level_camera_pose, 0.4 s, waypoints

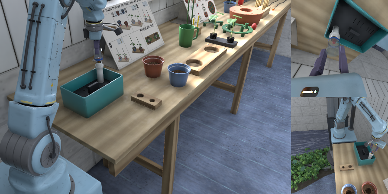R -188 430 986, -1 100 0, 7 0 -100, 32. Base. Camera 626, 0 55 84, 100 -1 0
R453608497499600500507500400032 B500500500

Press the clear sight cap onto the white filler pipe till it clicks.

R453613497499600501507501400023
